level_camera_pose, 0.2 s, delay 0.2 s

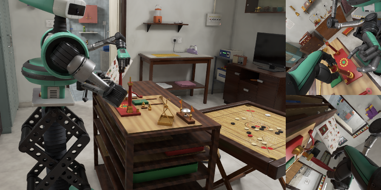R -196 394 1617, 93 1 37, -37 0 93, 48, tips 15 15 124, 24 78 126, 6 79 125, -10 40 66, -22 39 60. L -128 331 1643, 0 100 0, -29 0 96, 20, tips 16 -27 124, 24 -62 125, 7 -62 125, -10 -43 56, -22 -42 51. Base. Camera 563, 1 29 96, 100 -3 0
R451599654593501537463500593048t500500500i500500500m500500500r500500500l500500500 L468583661500600500471500596020t500500500i500500500m500500500r500500500l500500500 B500500500

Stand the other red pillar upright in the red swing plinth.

Rt500501500m500499500 L468583661500600500471500596005t501480494i499509497m499511496l501500500
